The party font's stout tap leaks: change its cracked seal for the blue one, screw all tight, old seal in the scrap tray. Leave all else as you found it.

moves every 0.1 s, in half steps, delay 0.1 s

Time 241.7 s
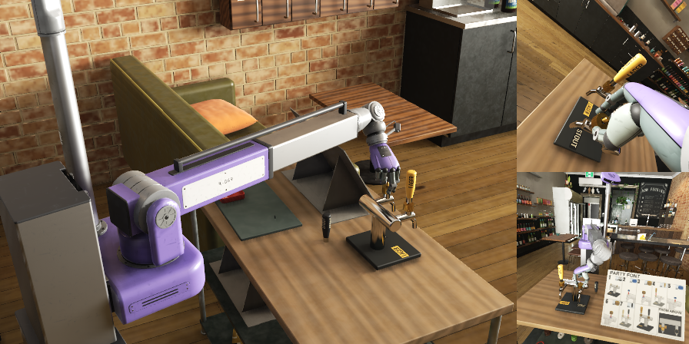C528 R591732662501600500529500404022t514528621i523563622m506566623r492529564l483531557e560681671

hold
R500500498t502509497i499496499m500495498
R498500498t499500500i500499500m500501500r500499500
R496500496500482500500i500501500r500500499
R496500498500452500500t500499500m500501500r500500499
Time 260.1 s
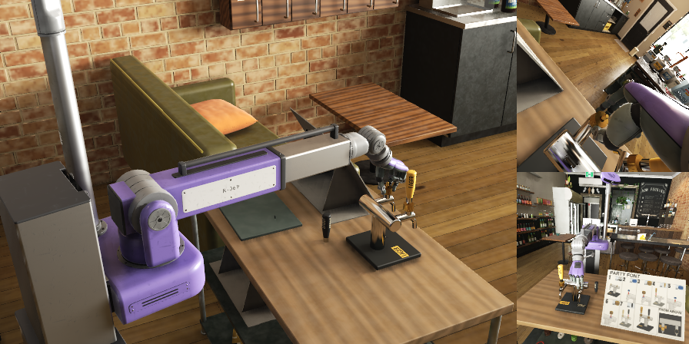C528 R590733661498600500590501544022t515528621i524566623m506565622r491529571l483530561e545682634

R500498500498614498500r500499496
R500498500496616498500r500500496l500501498
R500498500498616500500
R500498500498614500500
R502496500496610500500r500500497
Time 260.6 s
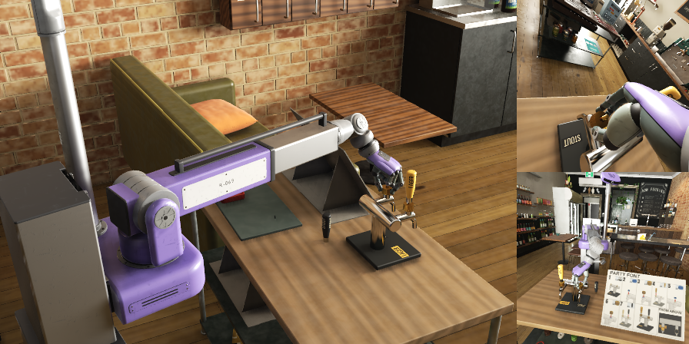C528 R590733661500600502583501445022t514528622i524565623m506564622r492528566l483531557e547682659

R502496500496600500500
R502496498498582500500
R502496498498552502500
hold
Rt506520492r500501498
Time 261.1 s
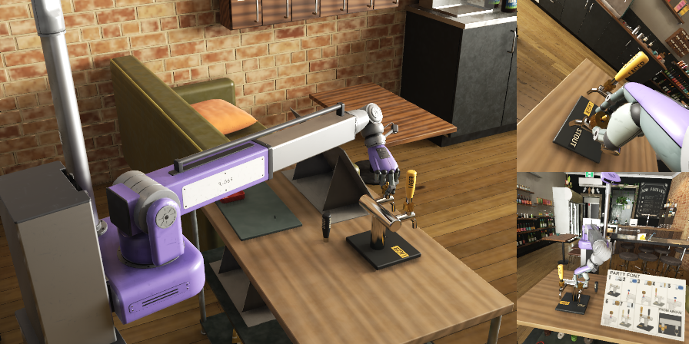C528 R590733661500600500529500404022t513528621i524565623m506565623r492528565l483531556e559682670

R500496498500500500500
hold
hold
R502496498t503510497i499494499m500495498r500500499
R502496498500494500500t499500500i500499500m500501500r500499500l500500501
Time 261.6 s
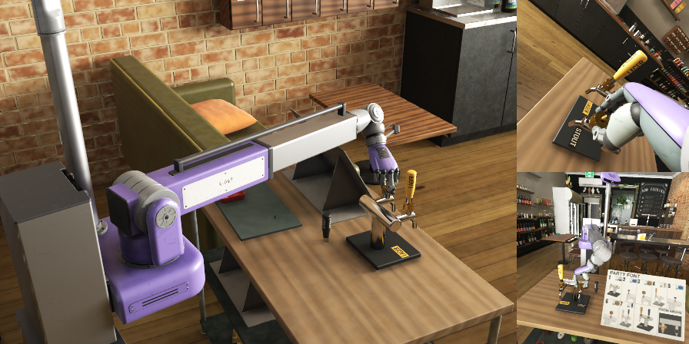C528 R590733661500600500528500404022t514528621i524565623m506565623r492529565l483531556e559682670

R502496498500468500500i500501500r500499500l500500501
R502498498500436500500t500499500m500501500r500500499l501500500
R498498498502410500500i500502500r500501499l500500499
R498498498502394500500i500502500m500501500
R498496496500386500500t500496500i500505500m500505500r500500501l500500501
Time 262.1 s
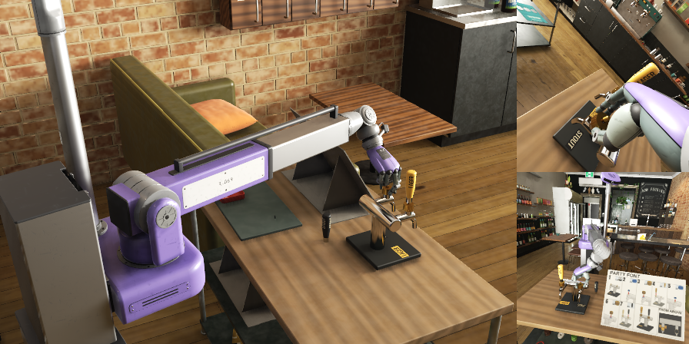C528 R590733662499600500571501430027t514525622i524567623m506567623r492529565l483531556e548682659

R498498496500386498500i500505500m500506500r499501507l500500506
R498498496502386498500t501496500r499501506l500500509
R498498496502384500500t501499500m501501500l500501510
R498496496504386500500t501501500m501500500r500501503l499501505
R500496496504386500500i499500500r500501503l499502504
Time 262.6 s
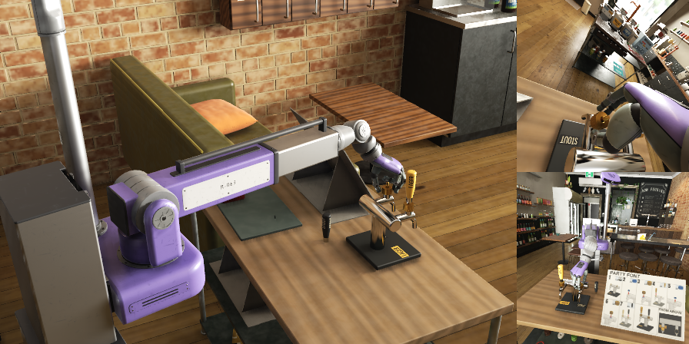C528 R590733661499600498599501516036t515521622i524572623m506573623r491530572l483531564e543682639

R500496496504386500500r500501503l500501502
R500496498504386500500r500501503l500501502
R500496498504384502500
R502496498504388502500t500501500i500498500m500498500r500500502l501500504
R502498498504398502500t500504500i500494500m500495500
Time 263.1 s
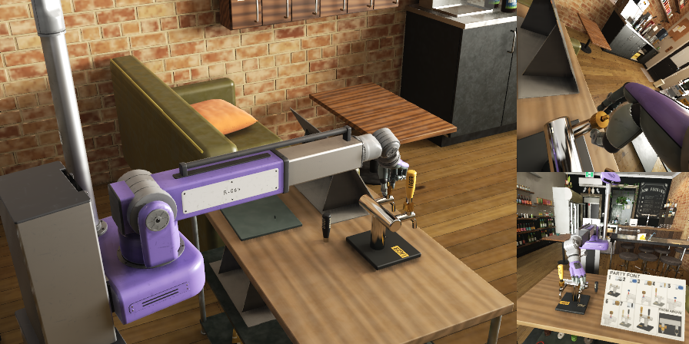C528 R590733661500600498537501593035t515523622i523572623m507572623r491531576l482533568e560682623

R500498498502416502500m500495500
R498496500502452502500t500504501i500495500m500495500l500500501
Rt500503501i500499500m500496500
R498496498500498502500t500499500i500498500m500499500
R498498498500506502500t501507498i500494499m500496499r500500498l500500499
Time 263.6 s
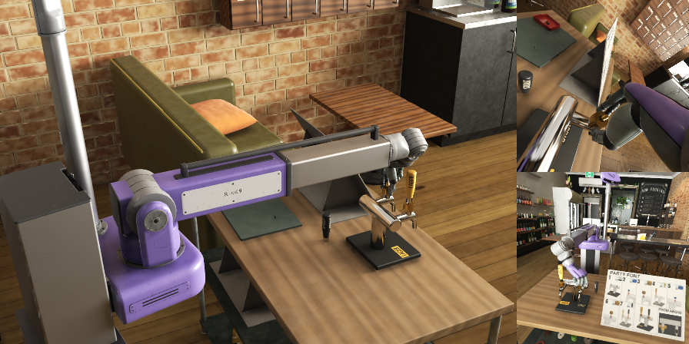C528 R590733661501600500479500598026t515526623i524568623m507567623r491531578l482532570e576682624

R498498498500532500500t502515495i499489498m499492497r500499496l501499497
R498498496500562500500t502521493i498487497m499490496l502499496
R498498496500588500500t503520493r500499496l502500496
R498498498500604500500t504521493i498486497m500489496r500499496l502500496
R498498498500612498500m500490496r500499496l501499496
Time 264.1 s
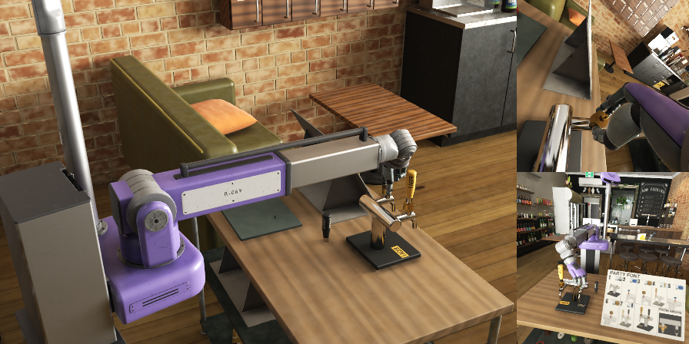C528 R590733661499600500529501596022t514528622i524566623m506565622r492530574l483531565e561682623

R498498498500614498500r500499496l501499496
R498498500500614498500t504520493r500499496l501499496
R498498500498612498500t504518493i498488497m500492497r500499496
R498498500498614498500t504517495i498489498m500493498r500499496l500500498
R498498500498616498500t504516495i498490498m500494498r500499496l500500498
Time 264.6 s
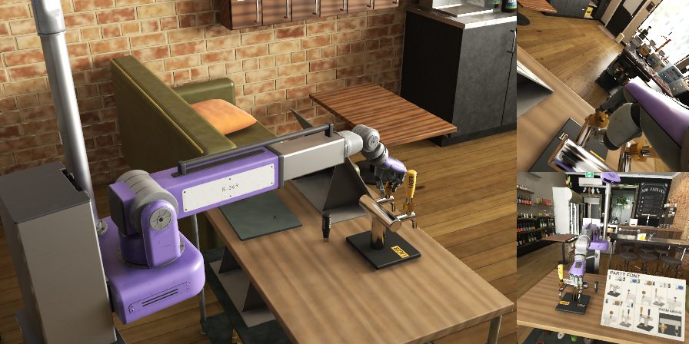C528 R590733661499600500597501525022t514528622i525565623m506564622r492529569l484530559e543682638

R500498500498616498500t505517494i498489497r500500496l500501499
R500498500498616498500t505516495i498490498l500501499
R500498500498614498500t505514496i498492498m500495498r500500497
R502498502498612500500t505518494i498490498m500494498r500500497
R502498502498600502500t505517495
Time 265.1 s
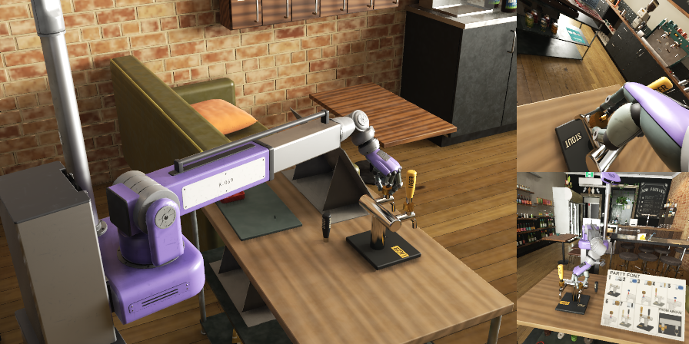C528 R590733661500600501570501429022t514527622i524565623m506564622r492528565l483531557e550682663

R502498500498582502500t505518494
R502498500498548500500t506516495i498491498
R502498500498520500500t506515495i498492498m500495498
Rt506513496
Rt506514496
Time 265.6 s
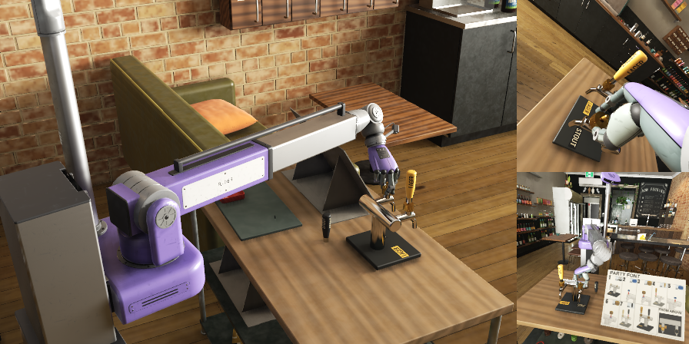C528 R590733661501600500528500404023t514528622i524565623m506565623r492528564l483531557e559682670

Rt506519493i498488497m500492497
R500498498t506521493i498487497m500491497
hold
hold
hold
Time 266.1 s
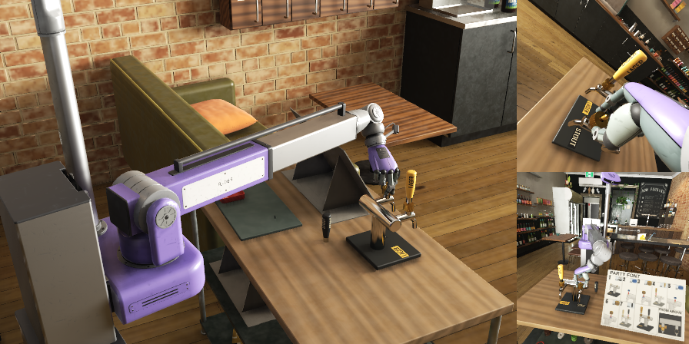C528 R590733661500600500528500404022t514528622i524565623m506564623r492528564l483531557e559682670

Rt504513496i499492498m500495498
R502498498500494500500t501502500i500499500m500499500r500500499
R502498498500466500500t500499500i500501500m500501500r500499500
R502498498500436500500r499500500
R500498498500412500500t500500499i500501500m500501500r500500499
R498498498502396500500t500500499r500501500
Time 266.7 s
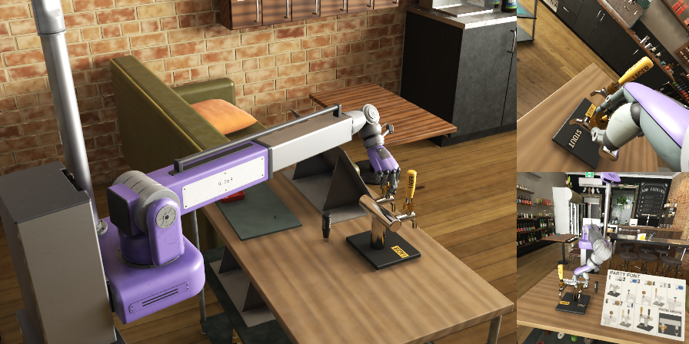C528 R590733661500600500550500413026t514525622i524567623m506566623r492528565l483531557e554682667

R498498498502388500500t500496500i500504500m500504500
R498498496502384500500t500495500i500506499m500507499r500501505l500500502
R498496496502384498500t500497501i500505500m500506500r499501507l500500508
R500496496502384498500t501500500m500503500r499501505l500500506
R500496496502386498500r499502507l499501508
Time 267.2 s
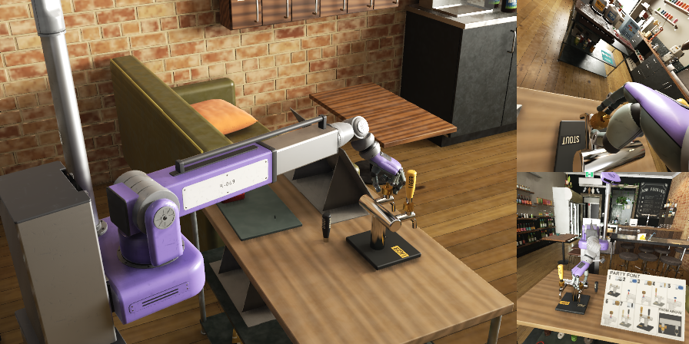C528 R590733661499600499600501506037t514521622i524573623m506573623r492529571l483531562e543682639

R500498496504386500500r500502506
R500498496504386500500r500501503
R502496498504386500500r500500502l500501504
R500496498504384502500r500500501
R500496500504388502500r500500501
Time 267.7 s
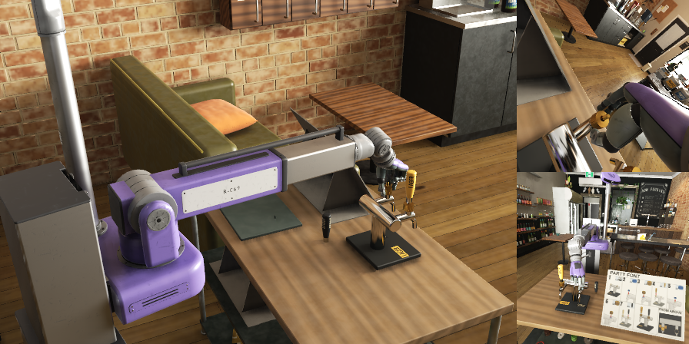C528 R590733661500600498555501583036t515522622i524573623m506573623r491531577l482532568e555682625

R500496500504400502500
R500496498502416502500
R500496498502448502500
hold
R498498498
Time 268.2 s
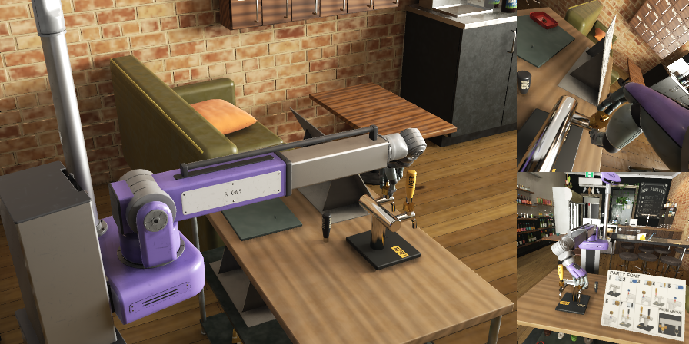C528 R590733661501600500479500598036t515522622i524573623m506573623r491531578l482532570e577682624

Rt500501501i500495500m501498500
Rt500505501i500491500m501495500
Rt500508500i500491499m500495500
Rt500506500m500495500
Rt500501500i500497500m500495500
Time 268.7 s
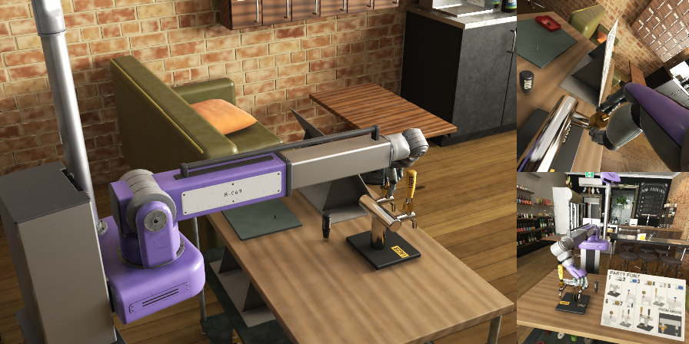C528 R590733661500600500479500598026t515527623i524566623m506568623r491531578l482532570e577682624

Rt500502499i499498500m500499500
Rt501515495i498491498m500494497r500500498l501500499
Rt503526490i498486496m499489495r500499496l501499496
Rt503526489i498485496m499489495l502499496
Ri498485496m499489496r500499496l502499496
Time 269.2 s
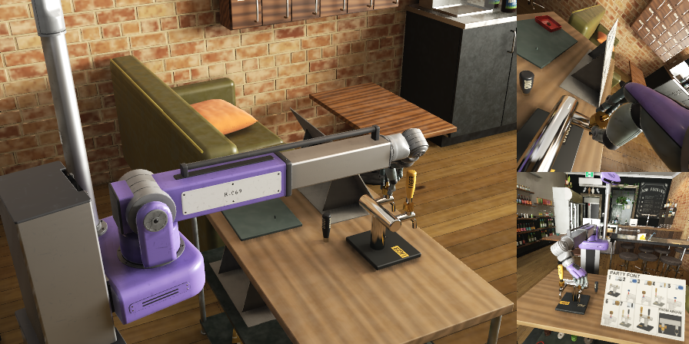C528 R590733661500600500479500598022t515529622i524565623m506565622r492531576l482532567e577682624

Rt502525490r500499496l501500496
Rr500499496l501499496
Rr500499496l501499496
Rr500499496l501500496
hold
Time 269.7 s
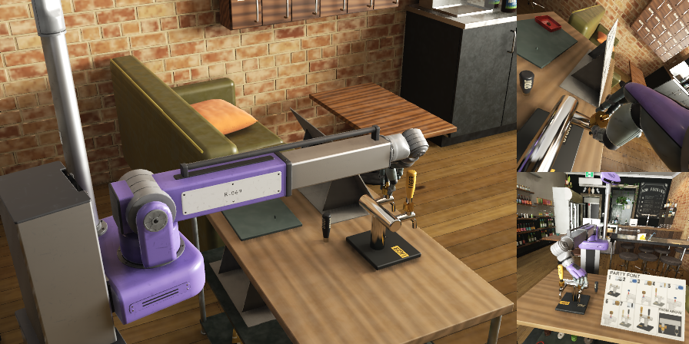C528 R590733661500600500479500598021t515529622i524566623m505565622r492529571l484530561e577682624

Rr500499496l500500498
R498496500
Ri497484496r500500496l500500499
hold
Rt503528488i497483495m500489495r500500497
Rt503531486i497481495m500487495r500500497
Rt504534484i497479494m500485494
hold
Rt503532486i497482495m500488495
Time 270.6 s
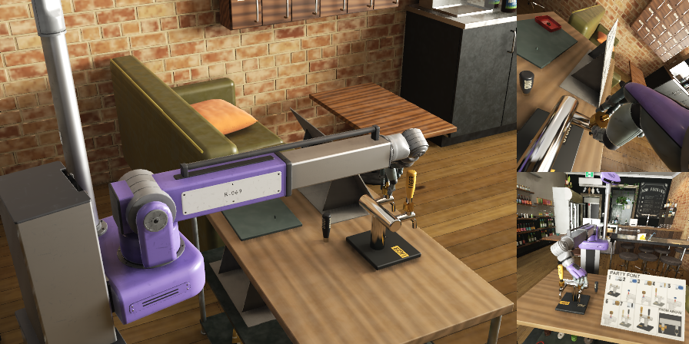C528 R590733661500600500479500598021t515529622i524565623m505564622r492528565l483531557e577682624

R498496498500506500500t502525490i497486496m501492496
R498496498500516500500t502524490
R498496498500532500500t503524491i498487497m500492497
R498496498500550500500i498486496m499491496
R500496498500562500500t505525490m499490496
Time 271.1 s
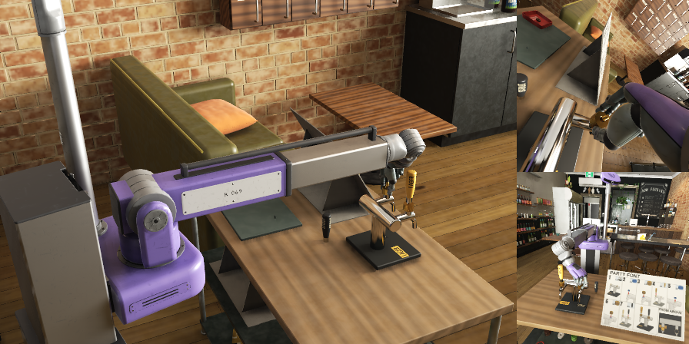C528 R590733661500600500495500600021t513529622i525565623m506565622r492528565l483531556e571682623

R498496498500566498500t506528488i497484495m500488495
R498496498500566498500t506531486i496482495m500486495r500501498
R498496500500566498500t507534484i496480494m500485494
R498496498500566500500
R498496498500566500500t507534483
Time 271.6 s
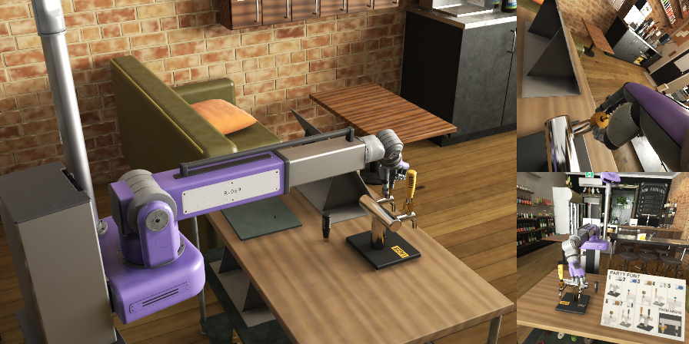C528 R590733661500600500553500585021t513529622i525564623m507565622r492529564l483531556e555682624

R498496498500566498500
R498496500498566498500
R498496500498558500500t508533484
R500496498498542500500t508530486i496482494m499487494
R500496498498528498500t508527488i496484495m499489495
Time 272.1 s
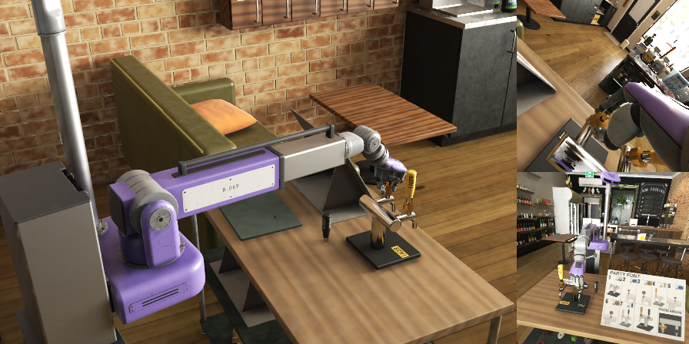C528 R590733661500600500590500544020t513529622i525564623m507565622r492529564l483531556e545682632

R498496498500524498500t508525490i496486496m499490496
R498496498500524500500t507524491m499491497
R498496498498524500500t507525490
R498496500498522500500t507526490m499490496
R500496500500524500500t507530487i497482495m499488495
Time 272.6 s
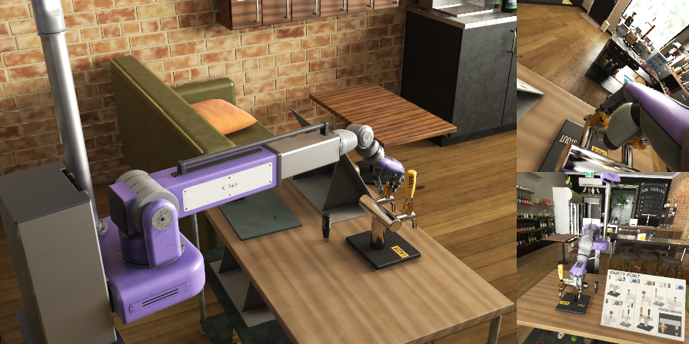C528 R590733661500600500597500525021t514529622i524565623m506565622r492529564l483531556e543682636

R500496498500524500500t508534484i496480494m500485494
R498496498498524500500t508535483
R498496498498524502500i496479493m500486494
R500496498500524502500i497479493
R500496498500524500500t509534484
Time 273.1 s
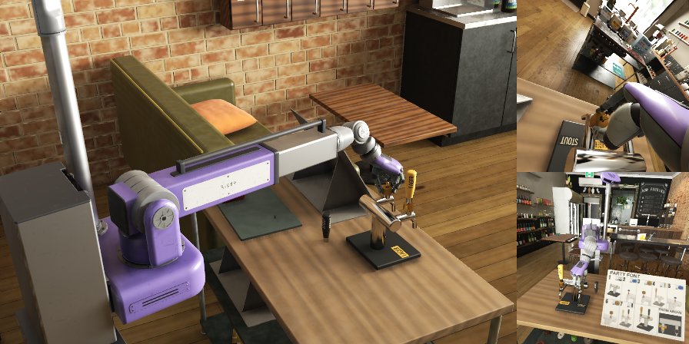C528 R590733661500600500600500501021t514529622i524564623m507565623r492529564l483531556e542682642

R498496498498524500500t509532485i497482494m499487494
R498498498498524500500t510529487i496484495m499488495
R500496498500524500500t510526489i496485496m499490496
R500496498500524500500
R500496498500524502500t510525490
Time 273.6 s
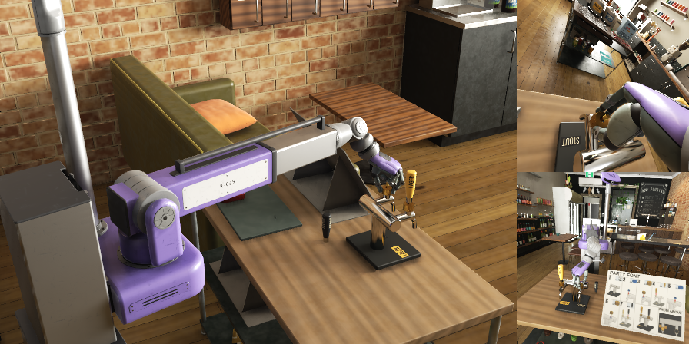C528 R590733661500600500598500480021t513529622i524565623m506565623r492529564l483531556e542682648

R498498498500522502500i498485496m500490496
R498496496500516500500t509524491m500490496
R498496496498510500500
R500498496498508500500t510531486i496481494m500486494
R500498498500510500500t511534484i496480493m499484493
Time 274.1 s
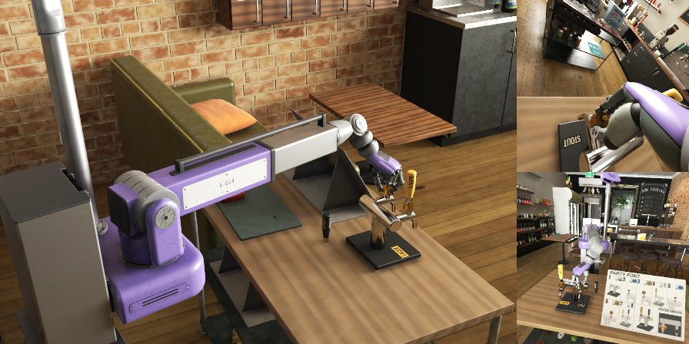C528 R590733661500600500594500466021t513529622i525564623m506566623r492529564l483531556e543682652

R498496496500510500500t511535483i496480493
R498496496500510500500m499484493
R500496496500508500500i496479493
R500496496500508500500
R500496496500510500500t512533484i496480494
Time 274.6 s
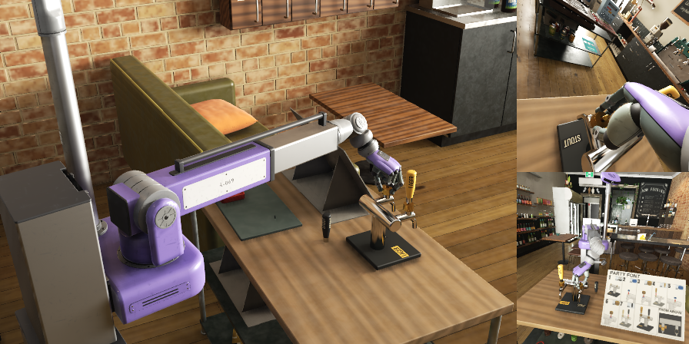C528 R590733662500600500592500460020t513529622i525563623m506565622r492529564l483531556e543682653

R500496496500510500500t512532485i495481494m500485494
R500496496500510500500t512530486i495482494m500486494
R498496496500510500500t512529488i496483495m499487495
R500498498500498500500t512527488i497484495m499488495
hold
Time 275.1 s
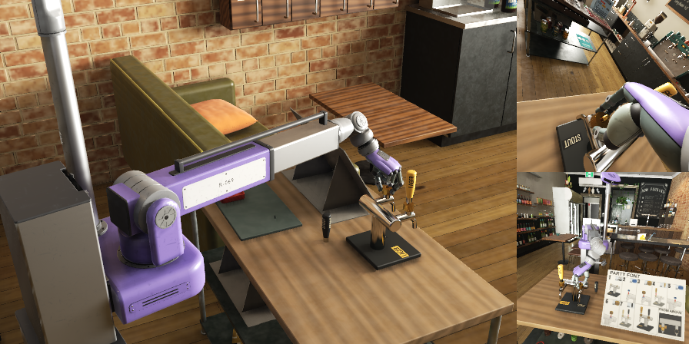C528 R590733662500600500589500454021t513529622i524564623m506566623r492529564l483531556e544682655

R500498496
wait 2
Rt510522492i497487497m500491497
Rt504509498i499495499m500496499r500500499
R500496496500500500500t500499500i500501500m500501500r500501500l500501500
Rr499500500l499500500
R498498498i500501500m500501500r500500499l500499500
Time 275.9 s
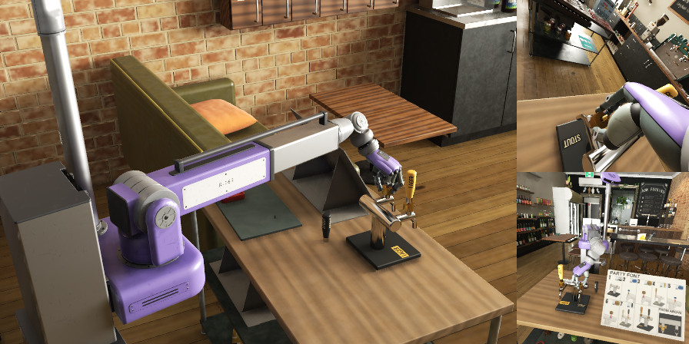C528 R590733661500600499590500457025t513526622i525566623m506567623r492529565l483531556e544682654

Rt501500500m500501500r500499500l501500500
Rt501498500i500502500m500503500l501500500
Rt501494500i499506500m500506500r500500503l500500502
Rt501494499i499508499m500507500r499501505l500500505
Rt501497500i499505500m500504500r499501505l499501510
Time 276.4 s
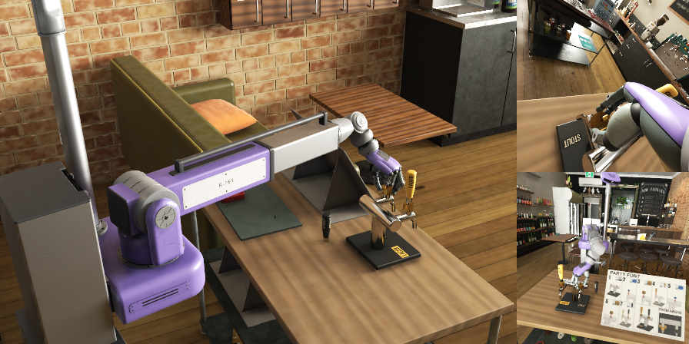C528 R590733661500600499590500457036t514522622i524572623m506573623r492529567l483530558e544682654

Rt500501500i500501500m500499500l500501507
R500482498t500499500i500502500m500502500r500501503l500500503
R500458498t500496500i500504500m500505500r500501503l500500505
R482446496500488500500m500505500r500501503
R456450492500472500500i500503500r500501503
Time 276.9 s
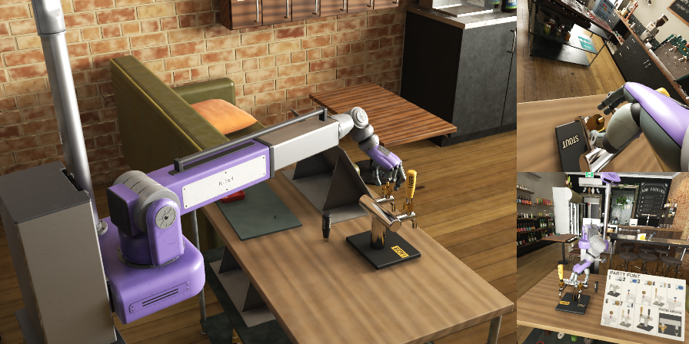C528 R590728662500600499591500457043t515519622i524576623m506577623r492530574l482531566e544679654

R430472491502458500500r499501503l501501502
R412498491502450500500l501501502
R404518491500446500500r500500502
R402526491500444500500l500501502
R404532493502444502500
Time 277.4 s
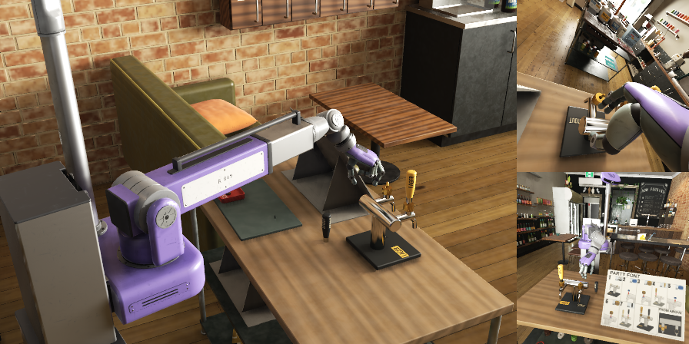C528 R567727660501600499600499503046t515517622i524578623m506578623r491531578l482532570e520677639

R410538493502444502500
R416548493500444502500
R426558493500446502500
R446560494502454502500
R468554494502464502500
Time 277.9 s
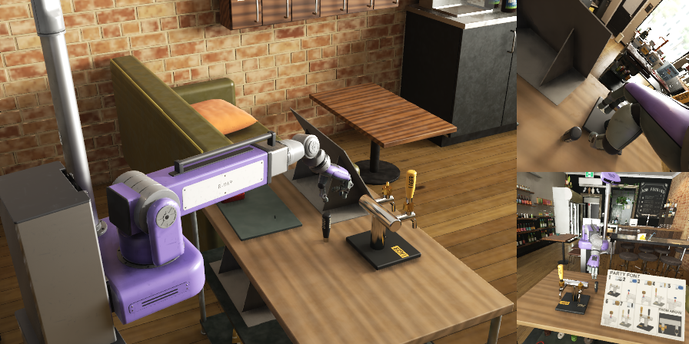C528 R547738658501600499589500546046t515517622i524578623m506578623r492531579l482532571e506685627

R486538496502478502500
R496522498502490500500
R500510498500496500500
hold
hold
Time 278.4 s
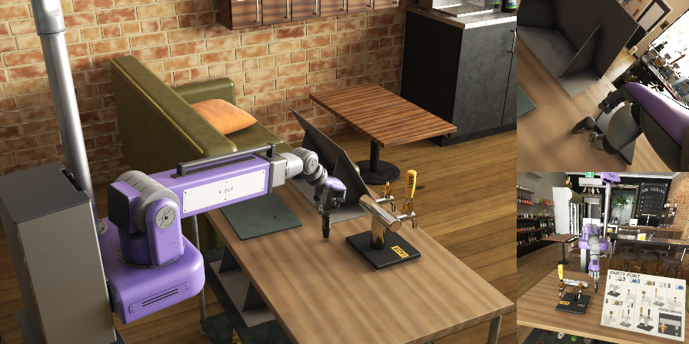C528 R545746658500600500581500559046t515517622i524578623m506578623r492531579l482532571e505692623

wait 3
R500500498
hold
hold
R500500498
R496516502
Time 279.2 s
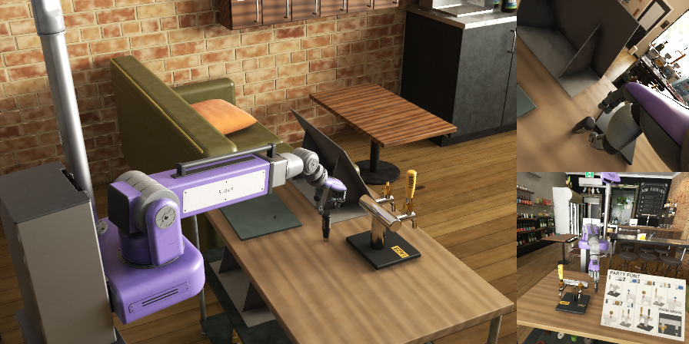C528 R545746658500600500581500559046t515517622i524578623m506578623r492531579l482532571e505693623

R492532506
R494540504
R498540500
R500532498
R500522498
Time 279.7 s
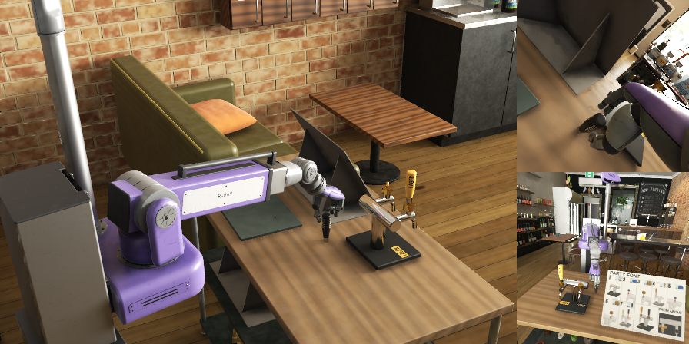C528 R544756659500600500581500559046t515517622i524578623m506578623r492531579l482532571e505700624

R500510498
hold
hold
Rt500503500i500496500m500497500
Rt500507500i500493500m500493500
Rt500510500i500490500m500490500
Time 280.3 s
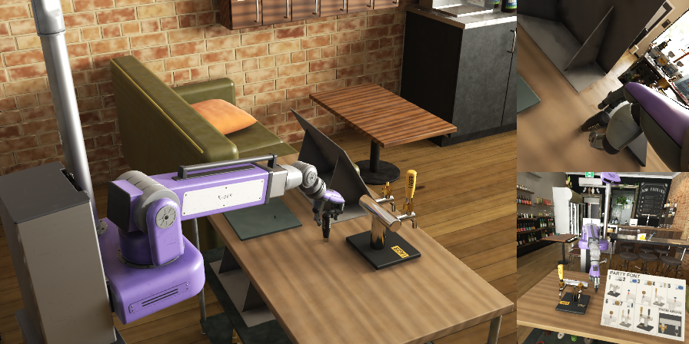C528 R544757659500600500581500559040t515520622i524575623m506575623r492531579l482532571e505702624

Rt500511500i500490500m500489500
Rt500510500i500492500
Rt500503500i500495500m500495500
Rt500501499i499498500m500499500
Rt501506497i499497499m500498498r500499497l501500499
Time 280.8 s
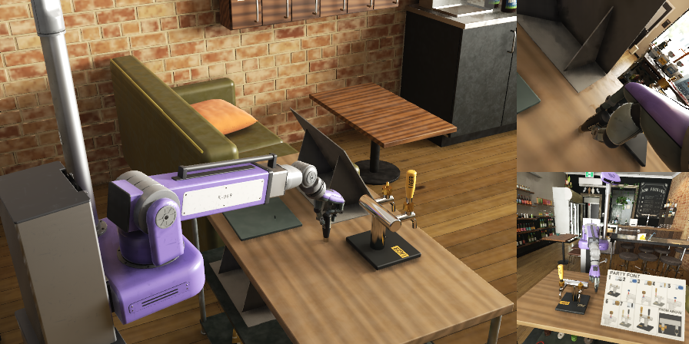C528 R544757659500600500581500559022t515528623i524565623m506565623r492531579l482532571e505702624

Rt502511496i499495499m500496498r500499496l501499496
Rt502512496m500495498r500499496l502499496
Rt501511497i499493499r500499496l502499496
Ri499492498m500494498r500499496l502500496
Rr500499496l501499496
